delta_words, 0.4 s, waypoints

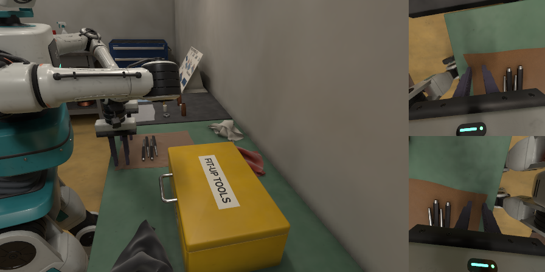R -292 498 733, 0 100 0, -97 0 -24, 28. L -332 498 925, 0 100 0, 97 0 24, 28. Base. Camera 511, 1 46 89, 100 -3 0

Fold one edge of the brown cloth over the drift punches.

R right 4 down 2 away 1 close 6 L right 2 down 2 away 2 tipaway 0 close 6 B500500500
